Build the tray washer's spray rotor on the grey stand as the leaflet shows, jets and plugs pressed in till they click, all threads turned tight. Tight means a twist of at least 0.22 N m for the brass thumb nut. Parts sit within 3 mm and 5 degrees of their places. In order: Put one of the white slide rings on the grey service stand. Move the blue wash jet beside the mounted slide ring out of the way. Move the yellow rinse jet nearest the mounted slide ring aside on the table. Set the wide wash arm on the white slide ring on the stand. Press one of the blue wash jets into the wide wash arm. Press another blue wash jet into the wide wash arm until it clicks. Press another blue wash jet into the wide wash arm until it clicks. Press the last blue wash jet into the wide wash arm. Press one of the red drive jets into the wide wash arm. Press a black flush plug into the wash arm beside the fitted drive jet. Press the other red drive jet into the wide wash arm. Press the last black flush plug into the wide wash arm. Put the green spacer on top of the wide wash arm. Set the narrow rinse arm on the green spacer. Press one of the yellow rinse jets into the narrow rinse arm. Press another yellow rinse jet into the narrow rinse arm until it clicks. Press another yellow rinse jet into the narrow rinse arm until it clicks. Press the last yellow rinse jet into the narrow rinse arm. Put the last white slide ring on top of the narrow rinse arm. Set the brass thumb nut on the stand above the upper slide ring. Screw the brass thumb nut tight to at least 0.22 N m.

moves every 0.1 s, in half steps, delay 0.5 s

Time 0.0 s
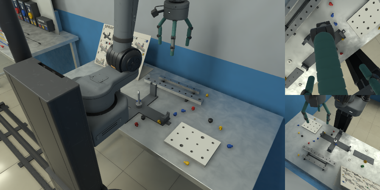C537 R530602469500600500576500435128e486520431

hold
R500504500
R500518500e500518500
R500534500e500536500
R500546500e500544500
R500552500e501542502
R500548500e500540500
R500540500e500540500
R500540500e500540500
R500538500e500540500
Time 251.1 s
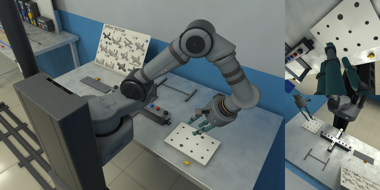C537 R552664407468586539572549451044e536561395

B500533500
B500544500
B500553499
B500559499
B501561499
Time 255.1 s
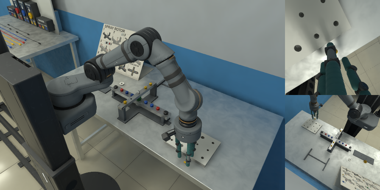C537 R540684383509599495587490452044e498571412

R506498498507572502500
R506496498507578502500
R505496496507580502500
R503496497507582502500
R503496497505582503500
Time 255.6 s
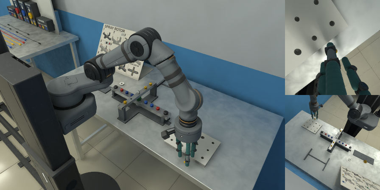C537 R540684382508600496574491433044e498572412

R506496498505582503500
R506498498504582505500e506520501
R505498496504582505500
R505496496501582504500
R505496496501582504500
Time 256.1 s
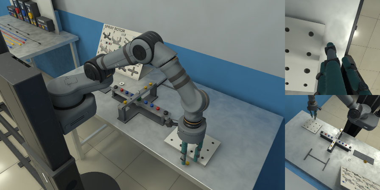C537 R541683382503600498509498400044e500575411

R506498498501582504500
R505500496499582506500
R505502496499582506500
R504506499499582506500
R503508497498582507500
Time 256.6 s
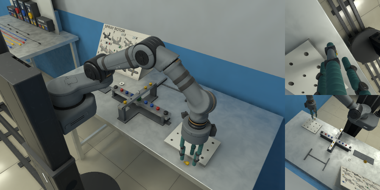C537 R543682381499600501436499423044e502580410

R503506497496580508500
R502506499498574507500
R500506500497564505500
R500504500497546505500
R501502502498528504500
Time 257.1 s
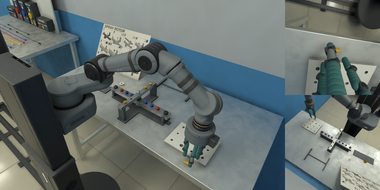C537 R544682380495600503401495491044e505584408

R500502500498512501500
hold
hold
hold
hold
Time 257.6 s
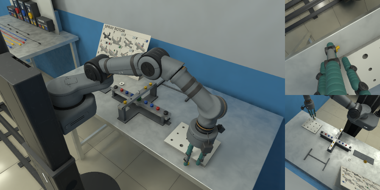C537 R544684380491599505411490545044e506588407

hold
hold
R502500499
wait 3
R497508500502502499485
R494514499502504499500
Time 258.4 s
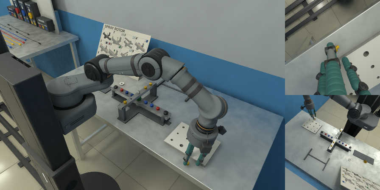C537 R544684380491599505414490550044e506588407

R496516498
R500516500
R500518500
R500518500
R500512500
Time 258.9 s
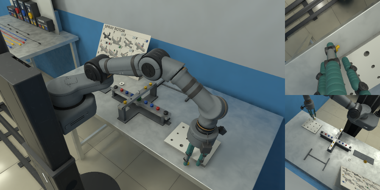C537 R544685380491599505414490550044e506588407

R500506500500500500479
R500504500
R500504500
hold
hold
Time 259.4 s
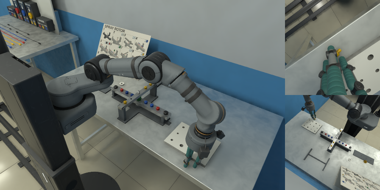C537 R544690380491599506415490551029e507591406

hold
hold
hold
hold
hold
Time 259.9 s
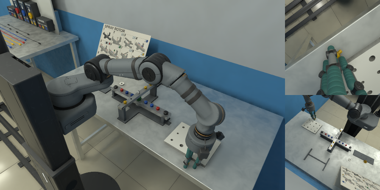C537 R544691380491599505415490551026e507592406

hold
hold
hold
hold
hold
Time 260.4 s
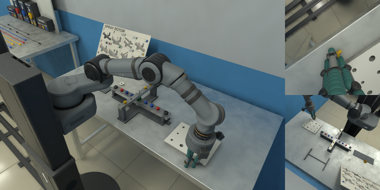C537 R544691380491599505415490551018e507592406

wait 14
R500490500
R498480501503496500500
R488464514511482504500
R478452533522464508500
R464450554532446508500
R453454569540434509500
R446460577546432507500
R446464579551432503500
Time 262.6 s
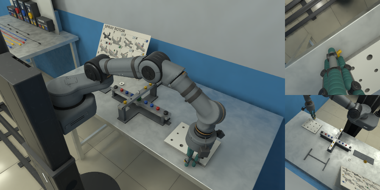C537 R543688380491599507413488549018e507590406

R444468581554434497500
R443470582555438495500
R444472583557440491500
R444474583560442488500
R444476583563446483500
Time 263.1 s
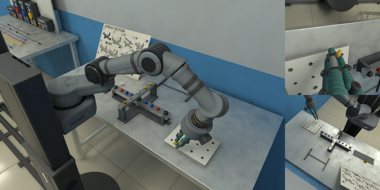C537 R532675397475592530403477490018e506582404

R444478583565450479500
R443480582567454477500
R443480582567458475500
R444482583567462472500
R444484583570466469500
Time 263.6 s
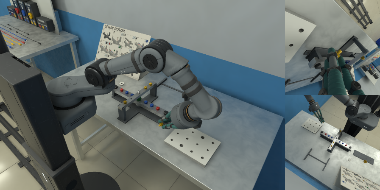C537 R517668419459573554426508433018e507578404

R444486583572472468500
R445488582571476466500e519542521
R446492579569482465500
R451496573563488467500
R465500549545492477500
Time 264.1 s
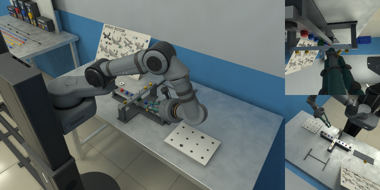C537 R502662442448545572465566434018e510581405

R480504526527496486500
R492504512512500493500
R497502505503500497500
hold
R500500500
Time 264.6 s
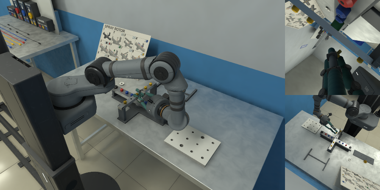C537 R488660464443512581502599487018e516594410

hold
hold
hold
hold
hold
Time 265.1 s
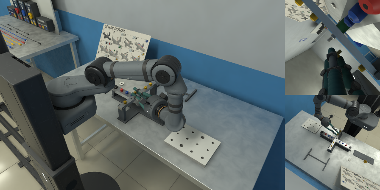C537 R487661465443510582505600492018e517597411

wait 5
R489502493
R482502487
R480504485499500498500
R483506488
R487506493
R491508495
R497508497
R500506497
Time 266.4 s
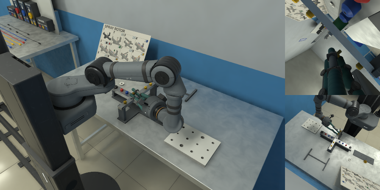C537 R484661463444510582506599492018e516596408

R500506500
R500508500
R500508500
R500510500
hold
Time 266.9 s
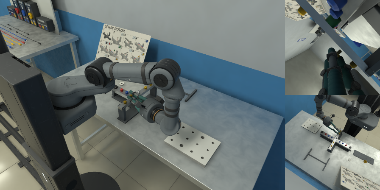C537 R482663462443510582506599492018e516597406

hold
hold
hold
hold
hold
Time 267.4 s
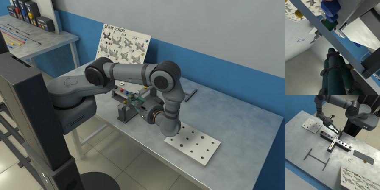C537 R482665462443510582506599492018e516599406

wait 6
R500500500498500501510
R500498500498500501509
R500490500
R498484501500500500480
R498486504
R497494505
R498500504
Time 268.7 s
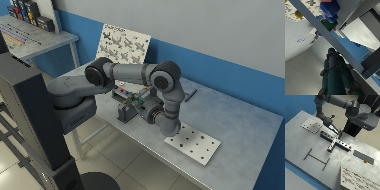C537 R482665462443511582506599491020e516599406

R500504500
R500506500
R500506500
R500508500
R500508500
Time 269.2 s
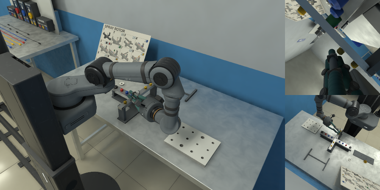C537 R481662463443511582505599491008e515596407

R500512500
R500514500
R500518500
R502520499
R502524499
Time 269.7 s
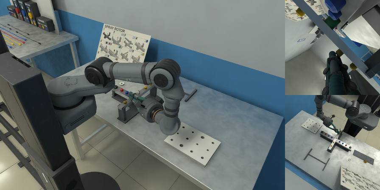C537 R481663463443510582505600491003e516598407

R500524500
R500526500
R500524500
R500518500
R500512500
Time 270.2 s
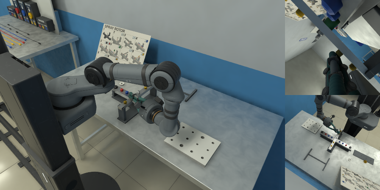C537 R481664463444508582503600493003e516600406

R500502500
R500494500
R500492500
hold
hold
